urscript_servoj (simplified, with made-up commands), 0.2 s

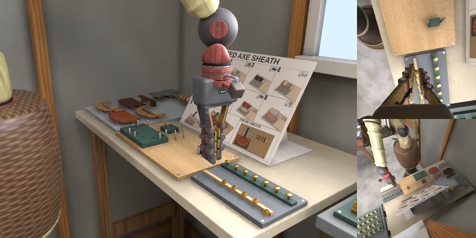R joints 42 23 31 92 0 33 -120, 450 -374 65, 0 -1 -100, 98 -19 0, 10. Torso joints 284. Base. Camera -28 -859 371, 58 75 -32, 79 -61 0
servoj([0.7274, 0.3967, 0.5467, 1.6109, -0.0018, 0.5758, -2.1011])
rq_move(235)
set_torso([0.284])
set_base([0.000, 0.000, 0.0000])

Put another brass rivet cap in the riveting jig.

servoj([0.6802, 0.3491, 0.5505, 1.6536, -0.0032, 0.5845, -1.8818])
rq_move(241)
set_base([0.000, 0.000, -0.0001])
